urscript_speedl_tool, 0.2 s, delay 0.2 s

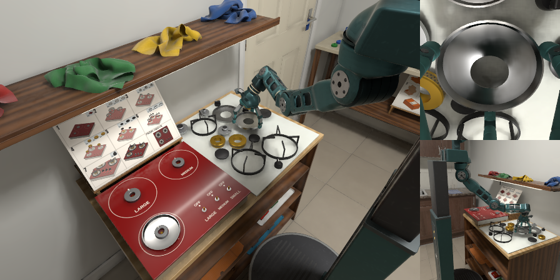R 150 777 1004, -1 100 0, 99 1 15, 131, tips 0 -74 153, 64 37 153, -64 37 153. Base. Camera 834, -4 67 74, 100 6 0

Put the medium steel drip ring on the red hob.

speedl(in_tool([-0.120, -0.183, -0.057, 0.02, 0.00, -0.43]), a=5)
rq_move(54)
set_thumb([0.000, 0.000, 0.000])
set_index([0.005, -0.006, -0.002])
set_middle([0.000, 0.000, 0.000])
set_base([0.000, 0.000, 0.00])
